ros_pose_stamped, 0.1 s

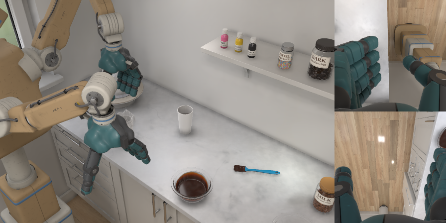R 634 68 469, 0 0 -100, 0 100 0, 156, tips 0 -96 181, 43 93 184, 14 93 184, -14 93 184, -43 93 184. L 340 352 466, 1 -2 -100, 0 -100 2, 47, tips 0 40 180, 43 -33 184, 14 -33 184, -14 -33 184, -43 -33 184. Camera 1253 -347 1207, -55 58 -60, 74 67 -3
right_pose: {position: {x: 0.6338, y: 0.0676, z: 0.4694}, orientation: {x: -0.001, y: -1.000, z: 0.002, w: 0.002}}
right_gripper: {position: 0.1564}
right_thumb: {thumb_x: 0.0000, thumb_y: -0.0958, thumb_z: 0.1806}
right_index: {index_x: 0.0427, index_y: 0.0929, index_z: 0.1837}
right_middle: {middle_x: 0.0142, middle_y: 0.0929, middle_z: 0.1837}
right_ring: {ring_x: -0.0142, ring_y: 0.0929, ring_z: 0.1837}
right_little: {little_x: -0.0427, little_y: 0.0929, little_z: 0.1837}
left_pose: {position: {x: 0.3402, y: 0.3523, z: 0.4660}, orientation: {x: 1.000, y: 0.002, z: 0.004, w: 0.011}}
left_gripper: {position: 0.0466}
left_thumb: {thumb_x: 0.0000, thumb_y: 0.0397, thumb_z: 0.1803}
left_index: {index_x: 0.0427, index_y: -0.0328, index_z: 0.1837}
left_middle: {middle_x: 0.0142, middle_y: -0.0328, middle_z: 0.1837}
left_ring: {ring_x: -0.0142, ring_y: -0.0328, ring_z: 0.1837}
left_little: {little_x: -0.0427, little_y: -0.0328, little_z: 0.1837}

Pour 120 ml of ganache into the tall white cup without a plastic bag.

right_pose: {position: {x: 0.6337, y: 0.0677, z: 0.4692}, orientation: {x: -0.001, y: -1.000, z: 0.001, w: 0.001}}
left_pose: {position: {x: 0.3475, y: 0.3433, z: 0.4623}, orientation: {x: 0.999, y: 0.006, z: 0.014, w: 0.045}}
left_gripper: {position: 0.0350}
left_thumb: {thumb_x: 0.0000, thumb_y: 0.0287, thumb_z: 0.1783}
left_index: {index_x: 0.0427, index_y: -0.0278, index_z: 0.1827}
left_middle: {middle_x: 0.0142, middle_y: -0.0278, middle_z: 0.1827}
left_ring: {ring_x: -0.0142, ring_y: -0.0278, ring_z: 0.1827}
left_little: {little_x: -0.0427, little_y: -0.0278, little_z: 0.1827}
